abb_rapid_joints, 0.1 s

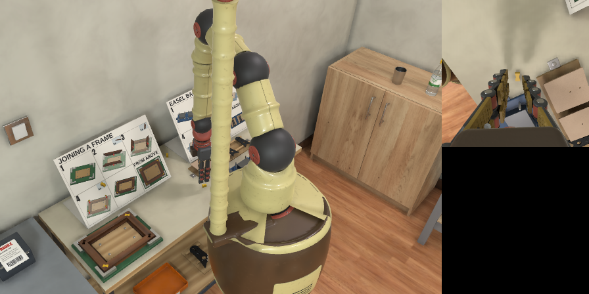R joints -3 42 26 107 2 5 -84, 479 24 73, -1 0 -100, 100 -8 -1, 24. Torso joints 421. Base. Camera -712 530 1299, 69 -34 -64, -42 -91 3
MoveAbsJ [-2.9,42.4,26.0,107.3,1.7,4.5,-84.3], vmax, fine, tool0;
g_MoveTo 24.2;
Set_torso [421.2];
Set_base [0.0,0.0,0.0];

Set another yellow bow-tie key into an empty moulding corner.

MoveAbsJ [-1.7,44.5,26.3,105.7,3.2,3.8,-87.2], vmax, fine, tool0;
